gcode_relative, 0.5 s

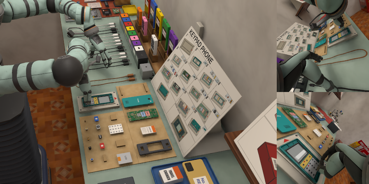R 466 -167 36, 1 -4 -100, -1 -100 4, 0, tips 15 33 90, 16 46 91, 5 37 60. L 546 36 71, 0 0 -100, -57 82 0, 81, tips 13 10 103, 18 -89 104, 3 -90 105. Base. Camera 396 -1106 922, 21 71 -67, 97 -25 4

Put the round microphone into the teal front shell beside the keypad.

T1 G91 G1 X-12.7 Y12.7 Z-9.3 A0.2 B-0.5 C0.1 S0.0
T2 G91 G1 X0.1 Y0.3 Z-0.1
